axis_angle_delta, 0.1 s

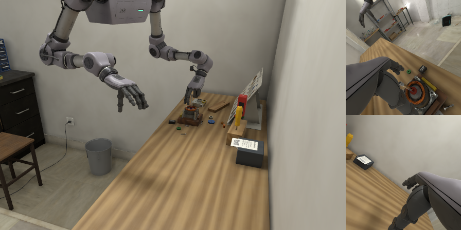R 323 -291 287, 35 -8 -93, 93 13 34, 96, tips 15 -12 123, 26 105 124, 5 106 125, -16 106 122, -40 102 103. L 275 267 141, -3 5 -100, 0 100 5, 96, tips 15 12 123, 26 -106 124, 5 -105 125, -11 -40 66, -27 -38 59. Base. Camera 926 -951 658, -49 77 -41, 84 55 3

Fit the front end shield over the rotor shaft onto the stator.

left position: 0.0 0.1 0.5; thumb: 0.0 0.0 0.0; index: 0.0 0.0 0.0; middle: 0.0 -0.1 0.0; ring: 0.0 0.0 0.0; little: 0.0 0.0 0.0
base: 0.0 0.0 0.0
